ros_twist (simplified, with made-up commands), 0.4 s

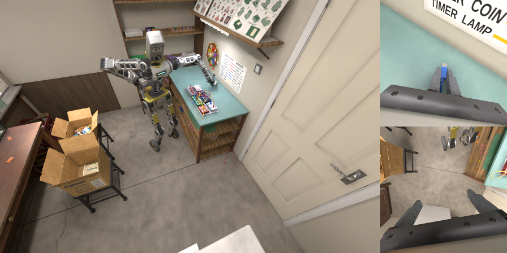R 371 -282 1263, 0 0 -100, 0 100 0, 110. L 219 772 826, -2 76 -64, 100 3 0, 14. Base. Camera 1193 -726 1882, -47 49 -73, 71 71 2

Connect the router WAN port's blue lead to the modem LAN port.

right_twist: {linear: {x: 0.000, y: 0.000, z: 0.000}, angular: {x: 0.00, y: 0.00, z: 0.00}}
right_gripper: {position: 0.110}
left_twist: {linear: {x: -0.014, y: -0.051, z: 0.220}, angular: {x: -0.48, y: -0.01, z: -0.14}}
left_gripper: {position: 0.000}
cmd_vel: {linear: {x: 0.000, y: 0.000}, angular: {z: 0.000}}
